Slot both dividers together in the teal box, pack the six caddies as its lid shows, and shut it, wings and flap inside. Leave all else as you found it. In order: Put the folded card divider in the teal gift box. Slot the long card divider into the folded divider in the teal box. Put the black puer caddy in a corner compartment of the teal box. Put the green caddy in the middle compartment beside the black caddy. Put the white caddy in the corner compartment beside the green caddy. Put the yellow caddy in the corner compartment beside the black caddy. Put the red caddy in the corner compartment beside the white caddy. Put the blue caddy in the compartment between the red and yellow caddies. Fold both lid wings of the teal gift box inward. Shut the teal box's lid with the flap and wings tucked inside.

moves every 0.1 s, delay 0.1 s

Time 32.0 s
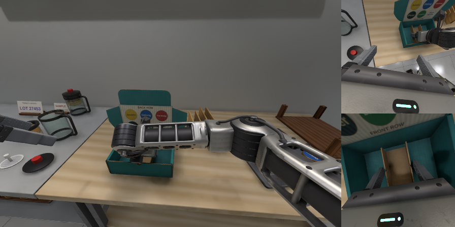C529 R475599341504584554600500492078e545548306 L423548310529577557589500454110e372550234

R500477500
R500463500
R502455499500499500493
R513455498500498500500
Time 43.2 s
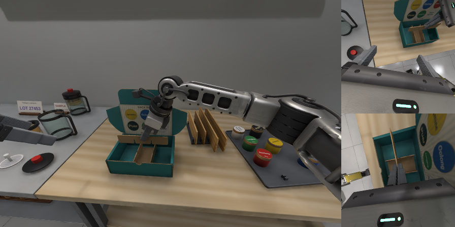C529 R475577339454589504507500600002e566537307 L423548310529577557589500454110e372550234

R501525502
R501524501500500501500
R500519500
R500513500
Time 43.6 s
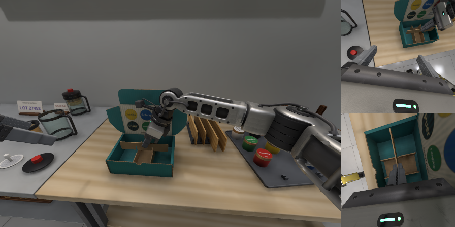C529 R476588340453588503508501600001e566542306 L423548310529577557589500454110e372550234

R500510500
R500510500
R500510500
R500511500
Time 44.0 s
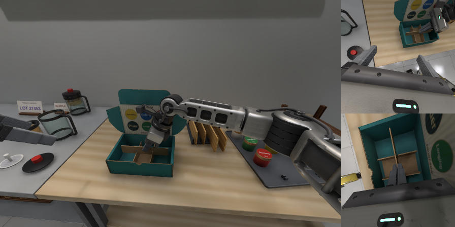C529 R476592340453588503508501600001e566545306 L423548310529577557589500454110e372550234

R500512500
R500511500
R500511500
R500510500
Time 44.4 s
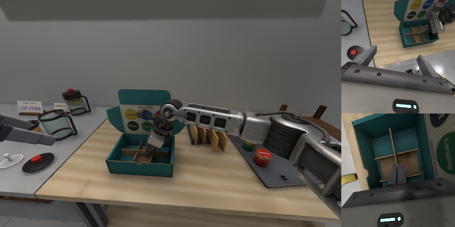C529 R476596340453588503508501600001e566547306 L423548310529577557589500454110e372550234

hold
R500503500500500500513
hold
hold
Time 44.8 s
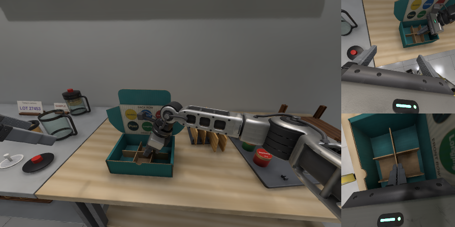C529 R476598340453588503508500600014e566548306 L423548310529577557589500454110e372550234

hold
hold
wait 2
R500489501
R500477501
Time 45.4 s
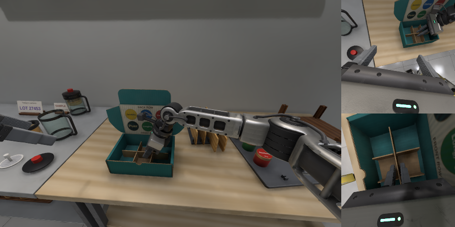C529 R476599340453588503508501600014e566548306 L423548310529577557589500454110e372550234

R500463500
R502455499500500500508
R514455499500502500500
R528463498500504499519
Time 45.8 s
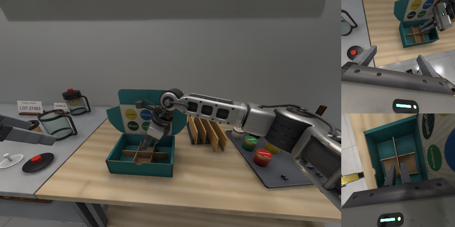C529 R476584340453588503508500600016e567541306 L423548310529577557589500454110e372550234

R542479496500506499500e538487491
R551493495499507500513e546495486
R555500495499507500500e549500481
R556501496499508500511e547502478
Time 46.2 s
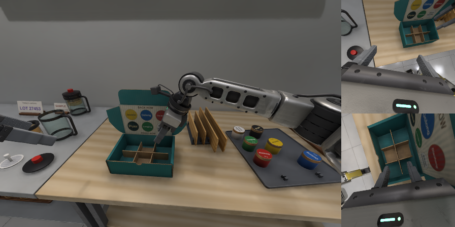C529 R492574338454589507516500599048e582536303 L423548310529577557589500454110e372550234

R556501498499510499500e542500476
R556501500499511499508
R555501504498513499500
R554500509498516499503
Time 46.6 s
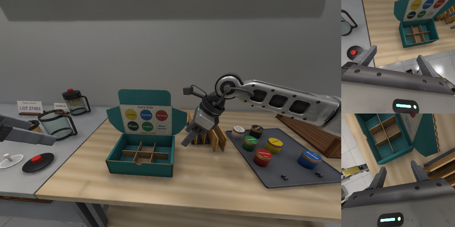C529 R517574337456589513530501595067e601536292 L423548310529577557589500454110e372550234

R550501513499517499500
R546501516499518499500
R541500519498519498500
R537500520498520498500
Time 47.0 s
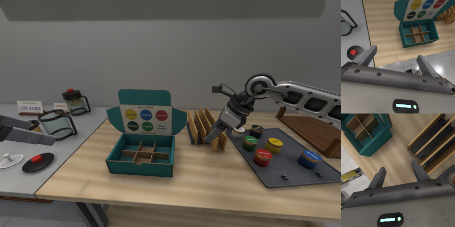C529 R538575342461590522553503585070e612537282 L423548310529577557589500454110e372550234

R535500520499519499500
R534500520499519499500
R535500520499519498500
R535500520499519498500e502495497
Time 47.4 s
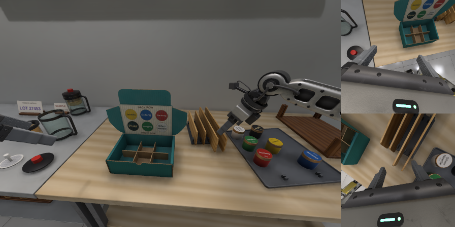C529 R554575351470591529575503566070e614536279 L423548310529577557589500454110e372550234

R535501519499519499500e502495497
R535500519499519499500
R535501519499519499500
R534500519499519499500
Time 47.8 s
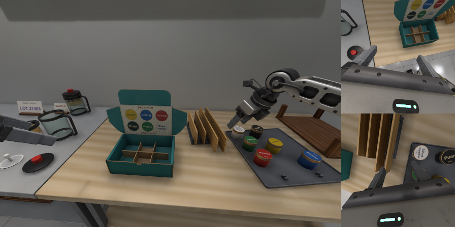C529 R569575359481592535591503542070e615535278 L423548310529577557589500454110e372550234

R535500519499519498500
R535500519499519498500
R535500519499519499500
R536500518499519499500
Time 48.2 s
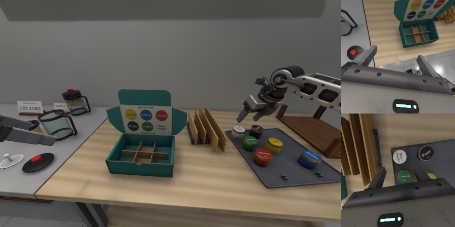C529 R584575368493593537599502515070e613534280 L423548310529577557589500454110e372550234

R538503518499517499500
R538507517499514499500
R532510512500509499500
R523510507
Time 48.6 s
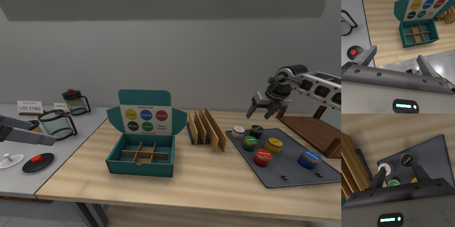C529 R598576374502593536600501492070e609534285 L423548310529577557589500454110e372550234

R512506503
hold
hold
R500500500
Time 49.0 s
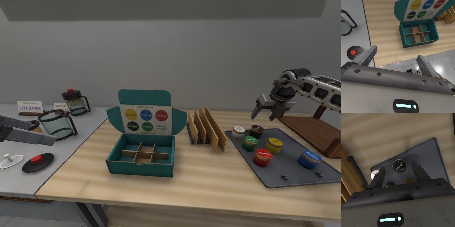C529 R607579377504593536599501487070e608535286 L423548310529577557589500454110e372550234

hold
hold
R499510501
R499520501
R500525501499500500500
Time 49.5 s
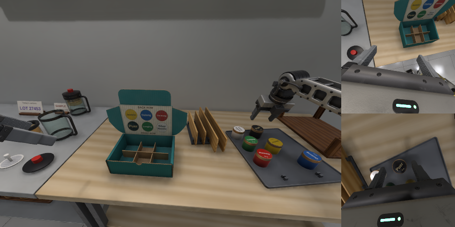C529 R606580377504593536599500487070e608536286 L423548310529577557589500454110e372550234

R500525500
R500521500
R500516500
R500508500
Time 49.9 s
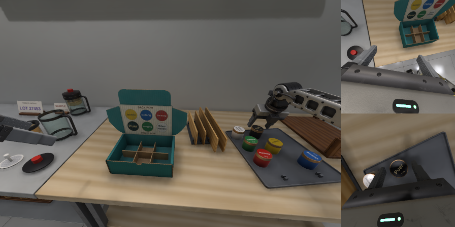C529 R606591378504594535599500487070e608540286 L423548310529577557589500454110e372550234

hold
R500500500
R500500500500500499493
hold
hold
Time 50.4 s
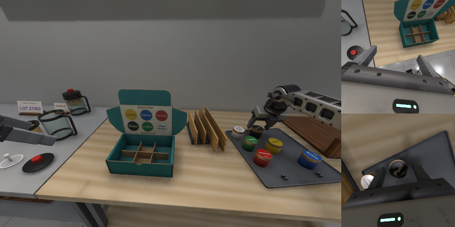C529 R606593378505594535599500487070e608541286 L423548310529577557589500454110e372550234

hold
R500500500500500501485
hold
R501500500500500500500
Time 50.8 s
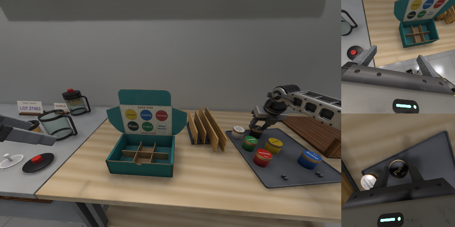C529 R606593378505593535599500487051e608541286 L423548310529577557589500454110e372550234

hold
R500500500
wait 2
R500490500
R500478500
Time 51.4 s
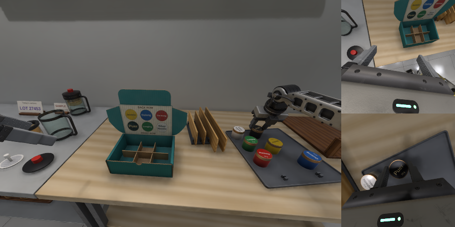C529 R606593378505594535599500487051e608541286 L423548310529577557589500454110e372550234

R500464500
R498456499
R491453495500497500500
R481457490500495500500e503481496
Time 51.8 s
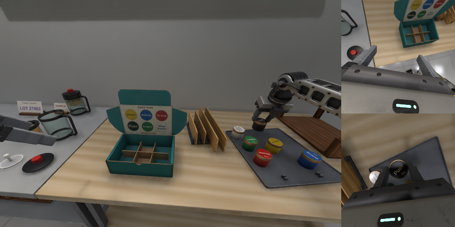C529 R606579377505593535599500487051e607535286 L423548310529577557589500454110e372550234

R468472483500492500500e508487490 Le501503502
R458488477500489500500
R453497475500487500500
R451500474499487500500
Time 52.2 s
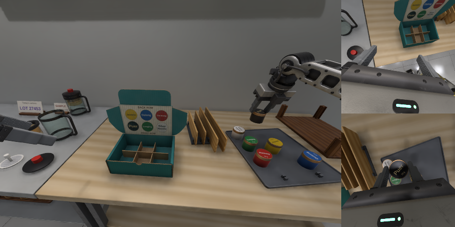C529 R594567371501593536600500498051e611530283 L423548310529577557589500454110e372551234

R451501474499487500500
R451501474500486501500
R451501474500486501500
R451501474499487500500
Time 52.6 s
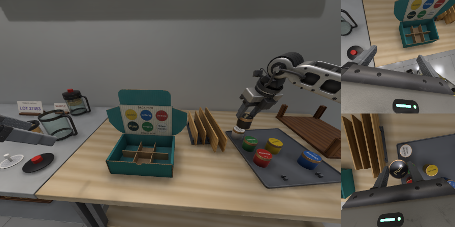C529 R573567360494593535598499518051e613531280 L423548310529577557589500454110e372551234

R451500474499487500500
R451500474500487500500e493494507
R451500475500488500500e490494510
R451500477499488501500
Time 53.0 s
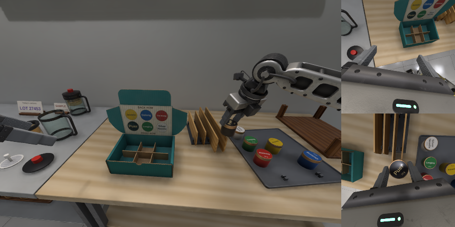C529 R552567348488593533593499537051e611530282 L423548310529577557589500454110e372551234

R449500480499489501500
R448500482500490500500
R447500485500491500500
R447500488500492500500
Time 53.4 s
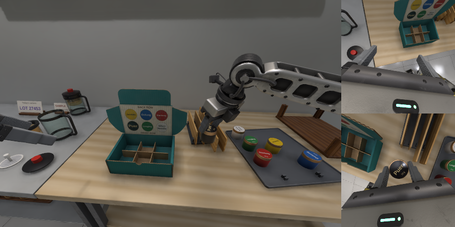C529 R530566339482594530586499551051e603528290 L423548310529577557589500454110e372550234

R447500491500493500500
R447499494500494501500e461493520
R447499497500495501500
R446500498500495500500
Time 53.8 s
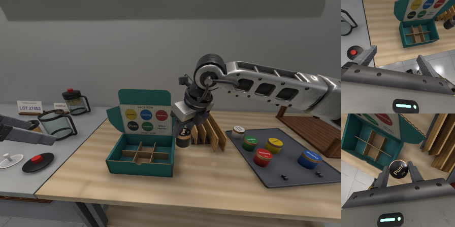C529 R507566335479594528580500560051e587526300 L423548310529577557589500455110e372550234

R446500499500496500500
R446500499500496500500
R446500499500496500500
R447501499501496501500
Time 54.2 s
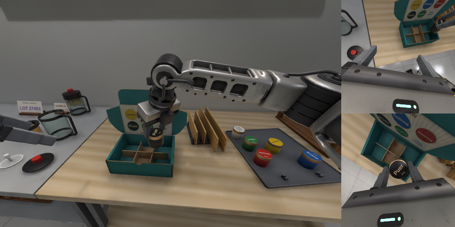C529 R484567334478594526576500565051e566525306 L423548310529577557589500454110e372551234

R450504499501496501500
R456509499
R470512499500498500500
R485512500
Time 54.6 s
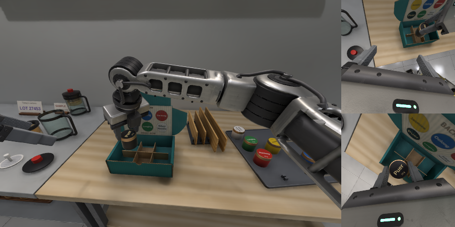C529 R462569334476594526572500569051e546525306 L423548310529577557589500454110e372551234

R494508501
R497505500
hold
R500501500
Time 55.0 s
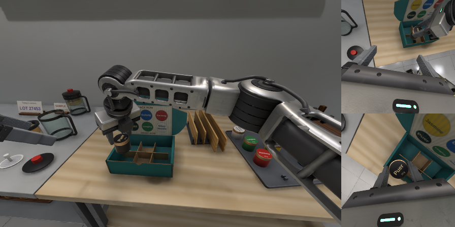C529 R457572334476594525571500570051e541527305 L423548310529577557589500454110e372551234

hold
hold
R500500500
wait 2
R500510501
R501520502500499500500
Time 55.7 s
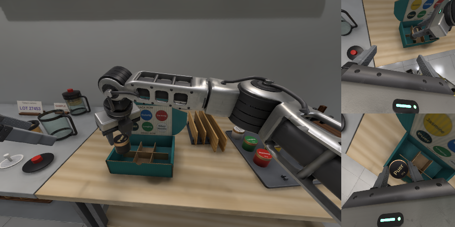C529 R457573334476594525571500570051e541528305 L423548310529577557589500454110e372551234

R501524502
R500523501
R500521500
R500518500
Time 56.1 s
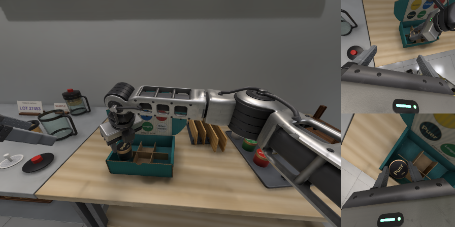C529 R458583334476594525571500571051e542532306 L423548310529577557589500454110e372551234

R500516500
R500516500
R500515500
R500513500
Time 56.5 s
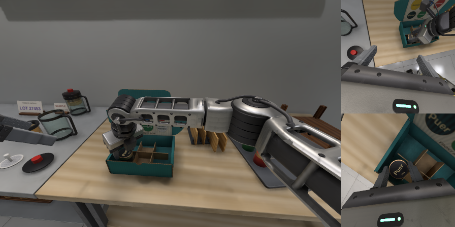C529 R458590334476594525571500571051e542536306 L423548310529577557589500454110e372551234

R500508499
R500503499500500500505
R500500500
hold
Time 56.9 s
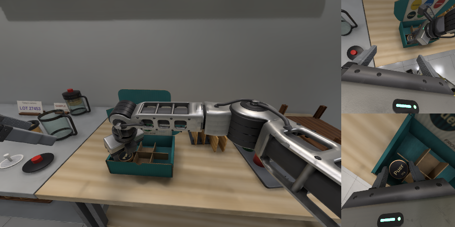C529 R458593334475594525571500571056e542538306 L423548310529577557589500454110e372551234

hold
R500490500
R500478500
R502465500
R507459500500501500503
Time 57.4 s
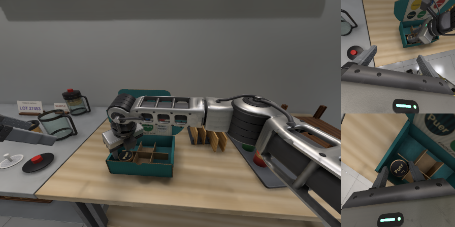C529 R458589334475594525571500571056e542536306 L423548310529577557589500454110e372551234

R524467501500502500500
R541481501500503500500
R551492501501504500500 L501500500
R553498501501505501504
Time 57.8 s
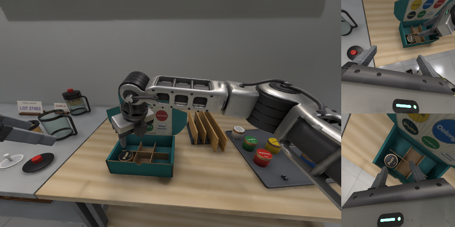C529 R470575335476593526573499568059e551529307 L423548310529577557589500454110e372551234

R554500501500505500500
R555501501500505500500
R554501501500505500500e549498487
R554501501500505500504
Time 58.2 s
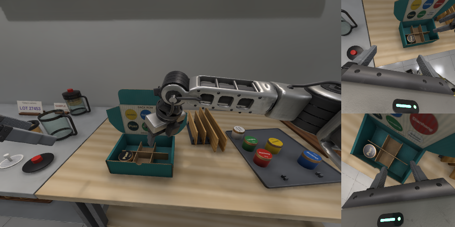C529 R493575335477593529578499562063e574529305 L423548310529577557589500454110e372551234

R554500502500505500500
R554500503501506500500
R554500505501508500500
R553500508501510500503
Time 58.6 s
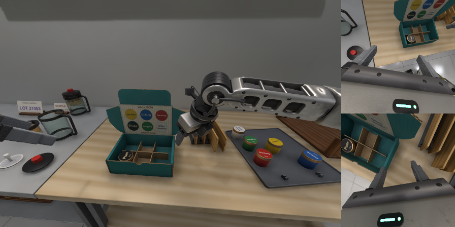C529 R514575336479592532582499557067e594530296 L423548310529577557589500454110e372551234

R553500510501511500500
R553500512501512500500
R553500515502514500500
R553500517502516501500e521500476
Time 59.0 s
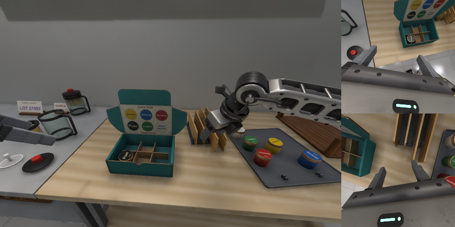C529 R537575340484592536590499543070e609532285 L423548310529577557589500454110e372551234

R552500518502517501500
R552499519502517501500
R552500520502518500500
R552501519502517500500
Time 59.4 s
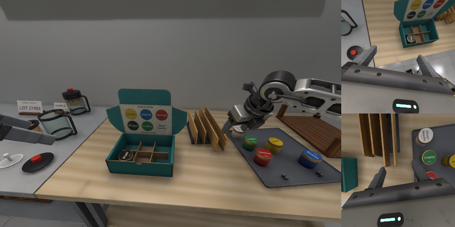C529 R562574349493590543599500516070e617532276 L423547310529577557589500454110e372550234

R549504517502514500500
R545508514502511501500
R534510510
R523508505501502500500
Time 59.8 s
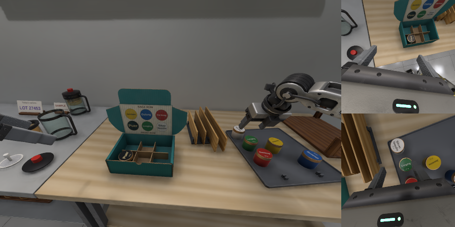C529 R583577355501589545600501497070e620534270 L423548310529577557589500454110e372550234

R511505502500501499500
hold
R499500500500500500500
hold
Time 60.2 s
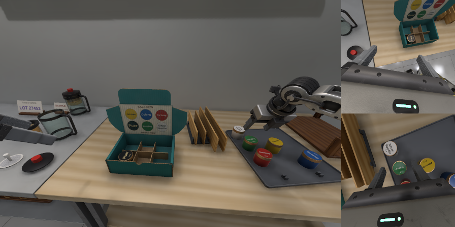C529 R587578356502589545600500496070e621535269 L423548310529577557589500454110e372550234

R500500500
hold
R500502500
R499509500
R499518500
R499524500e500502500
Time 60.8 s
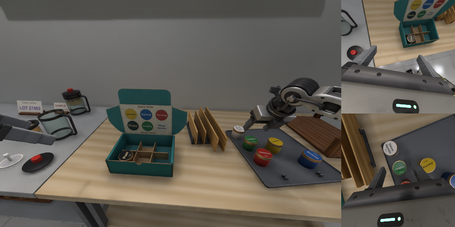C529 R587580356502589546600500496070e621536268 L423548310529577557589500454110e372550234

R500525500
R499521500
R500517500
R500508500
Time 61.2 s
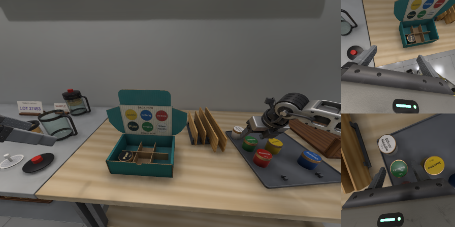C529 R586591356502589545600500496070e621538268 L423548310529577557589500454110e372551235

hold
hold
R500500500500500500493
hold
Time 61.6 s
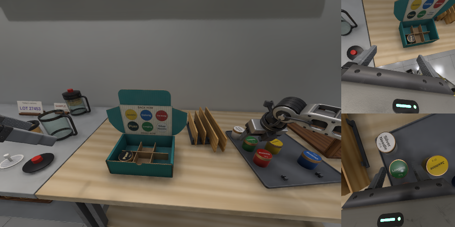C529 R586593356501589546600500496070e621539269 L423548310529577557589500454110e372551235

R500500500500500500485
hold
hold
hold
R500490500
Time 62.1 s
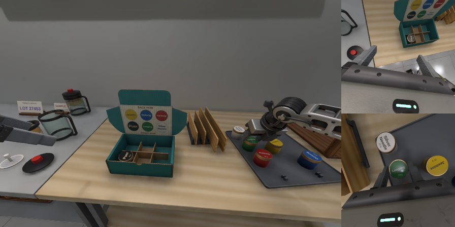C529 R586593356501589546600500496051e621539269 L423548310529577557589500454110e372551234

R500478500
R500463500
R498453499
R490451497500497500500
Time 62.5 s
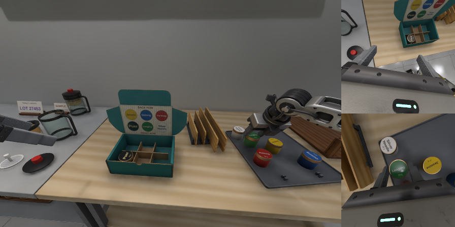C529 R586584356502589546600500496051e621537268 L423548310529577557589500454110e372551234

R478456493500494500500
R464472488500490500500
R452488484500487500500e493492510
R446498482499486500500e492494512
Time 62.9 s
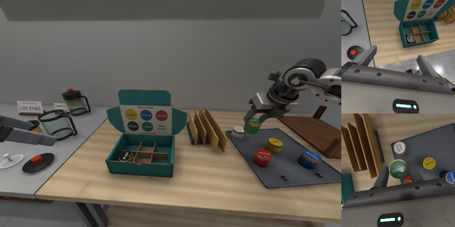C529 R578566353498589546600500505051e620532270 L423548310529577557589500454110e372551235

R446500482500486500500e490494514
R446500481500485500500e488496516
R446500482500486500500
R446500483500487500500
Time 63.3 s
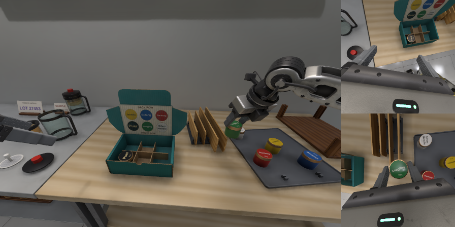C529 R554565345488589544597500526051e616530276 L423548310529577557589500454110e372550234

R445500484500487501500
R445500486500488501500
R445500488500490500500
R445500490500491500500e466493527
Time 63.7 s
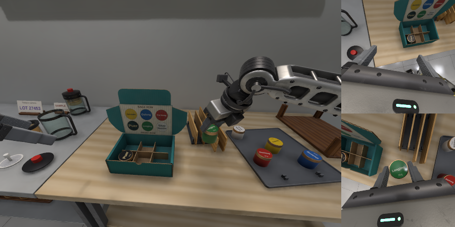C529 R531565338480589541590500544051e607528286 L423548310529577557589500454110e372550234

R445500492500492501500e463492525
R445500494500494501500e459493524
R444500495500495500500e456494522
R444499496500495500500
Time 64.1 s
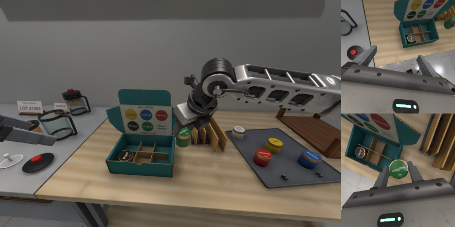C529 R510566335476589539585500553051e590525298 L423548310529577557589500454110e372551234

R445500496500495500500
R448504497500496501500
R454509497500496501500
R469511498
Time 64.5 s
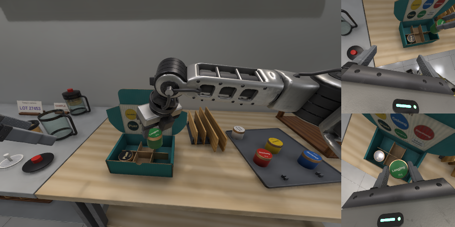C529 R483566333473589536581500559051e570524305 L423548310529577557589500454110e372550234

R484512499
R493509500
R497505500
R499502500
